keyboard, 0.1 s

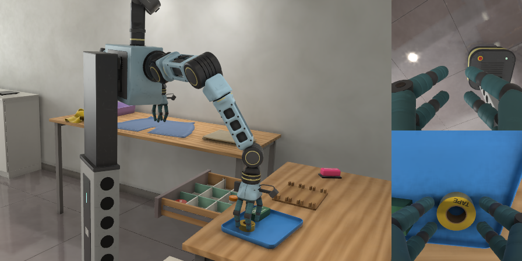R 193 559 1210, 0 100 0, -49 0 -87, 54, tips 19 -35 131, 19 35 130, -19 35 131, -19 -35 131. L -173 420 2133, 0 100 0, 50 0 -87, 20, tips 19 18 131, 19 -18 131, -19 -18 131, -19 18 131. Base. Camera 1411, 1 22 98, 100 -5 0

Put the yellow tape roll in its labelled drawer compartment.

R> f1
